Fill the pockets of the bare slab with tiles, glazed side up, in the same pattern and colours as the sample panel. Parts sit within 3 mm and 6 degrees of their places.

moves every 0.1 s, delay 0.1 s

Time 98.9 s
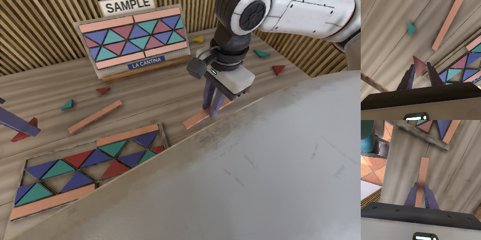C559 R512590303501600501447499585022e578537328 L390590287499600500593501462041e372520212

R449500457499508501500e417500519 L527500468499526500500
R449500458499508501500e417500509 L526501469499526500500
R448500457499508501500e420488500 L526500469499527499500
R449501456499508501500e424482492 L527502468499527499500
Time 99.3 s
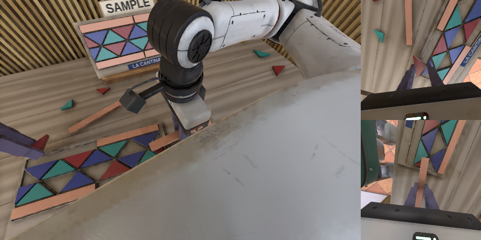C559 R490590284501600501457500590022e540535332 L402590273499600500570501428041e371521204

R450502458499508501500e430488484 L526502469500526499500
R454506462499507501500e440498480 L524506472499524499500
R460510468499506501500e452502479 L520509477499520499500
R474512480499504501500 L513512485499513499500
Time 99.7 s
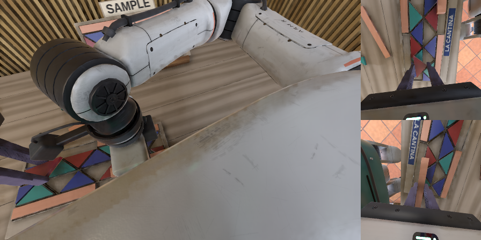C559 R470592267501600501467500594022e513533324 L413592260499600500538500407041e370522199

R487511490499503502500 L507511493500506499500
R495508497 L503507498500502500500
hold
R499500501500500500500
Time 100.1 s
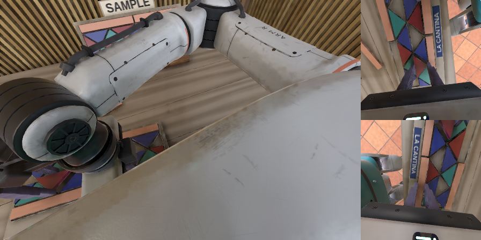C559 R465596262500600500470500595022e510534322 L416596257500600500529500404041e370523198

hold
hold
R499503500500499500500 L500500499500499500500
R498506499 L501501498
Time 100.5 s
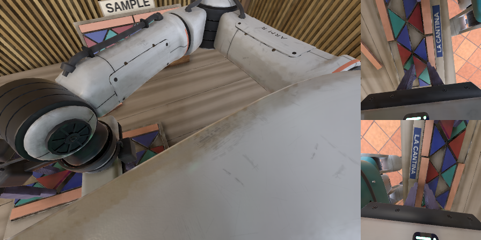C559 R464596262500600500470500595022e510534322 L416596257500600500530500404041e370523198

R499506499 L501504498500499500500
R500505499 L500506499
L500506500
R500501500 L500505500
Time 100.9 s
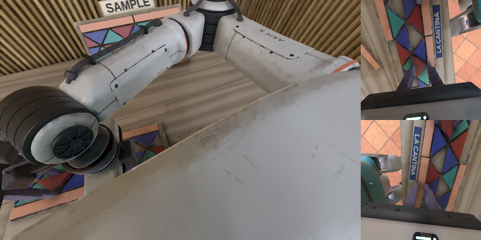C559 R464599262500600500469500595022e509535322 L416598257500600500531500405041e369524198

L500503500
R500500500500500500510 L500501500500500500510
R500500500500500500507 L500500500500500500508
hold
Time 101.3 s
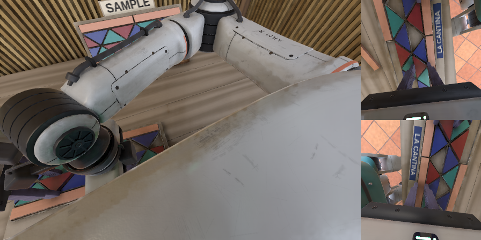C559 R464599262500600500469500595022e509535322 L416599257500600500531500405041e369525198

hold
hold
hold
R500498501 L500499500
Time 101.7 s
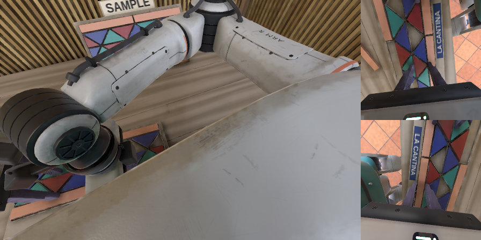C559 R464599262500600500469500595029e509535322 L416599257500600500531500405049e369525198

R502490503 L500491502
R506482507500499500521 L500483506500499500491
R517479519500496500500 L502481515500497500500
R528480532500493500500 L503484524500495500500
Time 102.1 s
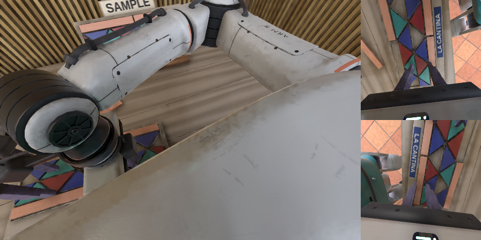C559 R468592267500600500467500594029e515532325 L416593260500600500533500406049e370522201

R536484543500492500500 L504490532500494500500
R540489548500491499500 L505496536500493500500e508491533
R543491549500490499500 L505499536500492500500
R543493549500490499500 L504499537501492500500
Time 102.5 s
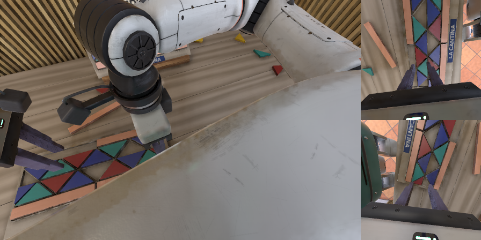C559 R482587284499600500456500590050e535531331 L418590273500600499541499409040e372520211

R543493549501491499500 L504500537501493500500
R542493550501491499500 L504500537501493501500
R543493550500491499500 L504500537501493501500
R543493550500491499500 L504501537501492500500
